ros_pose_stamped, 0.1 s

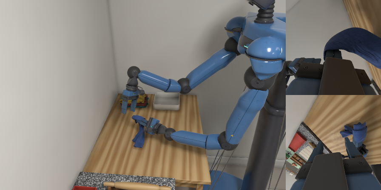R 680 17 232, 16 29 -94, -46 -82 -33, 72. L 629 -42 124, 87 -49 6, 34 51 -79, 7. Base. Camera 422 1095 937, 13 -87 -48, -99 -13 -5
right_pose: {position: {x: 0.6796, y: 0.0166, z: 0.2323}, orientation: {x: -0.954, y: 0.249, z: -0.041, w: 0.162}}
right_gripper: {position: 0.0716}
left_pose: {position: {x: 0.6290, y: -0.0421, z: 0.1237}, orientation: {x: -0.137, y: 0.672, z: -0.478, w: 0.549}}
left_gripper: {position: 0.0068}
base: {forward: 0.0000, left: 0.0000, turn_left: 0.000}

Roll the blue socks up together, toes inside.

right_pose: {position: {x: 0.6768, y: 0.0110, z: 0.2291}, orientation: {x: -0.948, y: 0.279, z: -0.041, w: 0.146}}
right_gripper: {position: 0.0676}
left_pose: {position: {x: 0.6203, y: -0.0548, z: 0.1165}, orientation: {x: -0.075, y: 0.685, z: -0.439, w: 0.576}}
left_gripper: {position: 0.0057}
base: {forward: 0.0000, left: 0.0002, turn_left: 0.000}
